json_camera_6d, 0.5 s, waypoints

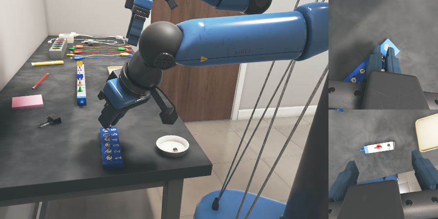R -99 -219 813, -32 88 34, -17 -41 90, 94. L -119 21 569, -52 55 66, 62 -29 73, 11. Camera 1049, 6 -91 -40
{"right": {"position": [-0.099, -0.219, 0.813], "rotation": [-0.932, -0.231, -0.278, -0.166, -0.411, 0.897], "gripper": 0.094}, "left": {"position": [-0.119, 0.021, 0.569], "rotation": [-0.587, -0.787, 0.189, 0.622, -0.289, 0.728], "gripper": 0.011}}

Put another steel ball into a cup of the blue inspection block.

{"right": {"position": [-0.098, -0.219, 0.813], "rotation": [-0.932, -0.231, -0.278, -0.166, -0.410, 0.897], "gripper": 0.094}, "left": {"position": [-0.127, 0.021, 0.570], "rotation": [-0.593, -0.776, 0.216, 0.635, -0.285, 0.718], "gripper": 0.009}}
